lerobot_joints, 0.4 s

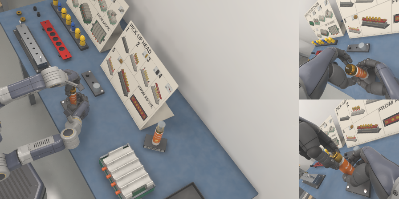R joints 77 1 -63 95 73 -64 3, 479 -88 938, 6 95 -29, 100 -6 0, 28, tips 15 25 124, 21 68 125, 5 69 125, -13 67 122, -28 65 109. L joints -80 64 58 75 -82 -86 49, 479 -84 996, 0 -1 -100, -84 -55 1, 42, tips 15 -18 124, 24 -75 125, 7 -75 125, -10 -40 66, -22 -39 60. Torso joints 615. Base. Camera 57 -897 2268, 44 38 -82, 78 -60 14
{"right_j1.pos": 77.0, "right_j2.pos": 1.5, "right_j3.pos": -63.5, "right_j4.pos": 95.1, "right_j5.pos": 73.4, "right_j6.pos": -63.9, "right_j7.pos": 2.7, "right_grip.pos": 29, "right_thumb_x.pos": 14.5, "right_thumb_y.pos": 25.3, "right_thumb_z.pos": 123.9, "right_index_x.pos": 20.7, "right_index_y.pos": 68.0, "right_index_z.pos": 125.1, "right_middle_x.pos": 4.6, "right_middle_y.pos": 68.8, "right_middle_z.pos": 124.5, "right_ring_x.pos": -12.7, "right_ring_y.pos": 67.2, "right_ring_z.pos": 122.0, "right_little_x.pos": -27.8, "right_little_y.pos": 65.4, "right_little_z.pos": 109.1, "left_j1.pos": -80.5, "left_j2.pos": 63.5, "left_j3.pos": 58.4, "left_j4.pos": 75.0, "left_j5.pos": -82.3, "left_j6.pos": -86.0, "left_j7.pos": 49.0, "left_grip.pos": 44, "left_thumb_x.pos": 15.1, "left_thumb_y.pos": -18.1, "left_thumb_z.pos": 124.1, "left_index_x.pos": 23.9, "left_index_y.pos": -75.2, "left_index_z.pos": 125.2, "left_middle_x.pos": 6.6, "left_middle_y.pos": -74.9, "left_middle_z.pos": 125.0, "left_ring_x.pos": -10.0, "left_ring_y.pos": -39.9, "left_ring_z.pos": 65.8, "left_little_x.pos": -21.6, "left_little_y.pos": -39.0, "left_little_z.pos": 59.6, "t1.pos": 614.6, "forward.pos": 0.0, "left.pos": 0.0, "turn_left.pos": 0.0}

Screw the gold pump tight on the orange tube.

{"right_j1.pos": 77.0, "right_j2.pos": 1.4, "right_j3.pos": -63.5, "right_j4.pos": 95.4, "right_j5.pos": 73.1, "right_j6.pos": -64.0, "right_j7.pos": 2.9, "right_grip.pos": 14, "right_thumb_x.pos": 14.9, "right_thumb_y.pos": 45.4, "right_thumb_z.pos": 117.9, "right_index_x.pos": 20.2, "right_index_y.pos": 57.2, "right_index_z.pos": 122.3, "right_middle_x.pos": 4.4, "right_middle_y.pos": 62.3, "right_middle_z.pos": 122.6, "right_ring_x.pos": -12.4, "right_ring_y.pos": 63.4, "right_ring_z.pos": 121.2, "right_little_x.pos": -27.7, "right_little_y.pos": 65.4, "right_little_z.pos": 109.0, "left_j1.pos": -65.7, "left_j2.pos": 75.8, "left_j3.pos": 59.6, "left_j4.pos": 42.3, "left_j5.pos": -93.7, "left_j6.pos": -110.3, "left_j7.pos": 103.2, "left_grip.pos": 29, "left_thumb_x.pos": 15.2, "left_thumb_y.pos": -25.3, "left_thumb_z.pos": 124.2, "left_index_x.pos": 23.9, "left_index_y.pos": -67.9, "left_index_z.pos": 125.1, "left_middle_x.pos": 6.6, "left_middle_y.pos": -66.4, "left_middle_z.pos": 125.0, "left_ring_x.pos": -10.0, "left_ring_y.pos": -39.9, "left_ring_z.pos": 65.5, "left_little_x.pos": -21.4, "left_little_y.pos": -39.0, "left_little_z.pos": 59.7, "t1.pos": 613.7, "forward.pos": 0.0, "left.pos": -0.1, "turn_left.pos": 0.0}
